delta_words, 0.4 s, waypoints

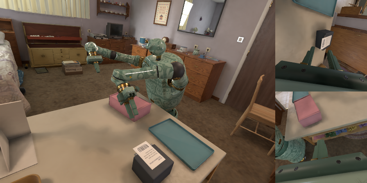R -252 389 1045, 42 69 -58, -81 0 -59, 0. L 33 400 556, 43 59 -68, 31 -80 -51, 41. Base. Camera 550, 6 45 89, 99 -13 0

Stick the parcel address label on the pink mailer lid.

R right 0 open 1 L right 2 down 59 near 78 tipnear 4 ccw 11 tipright 3 B500500500
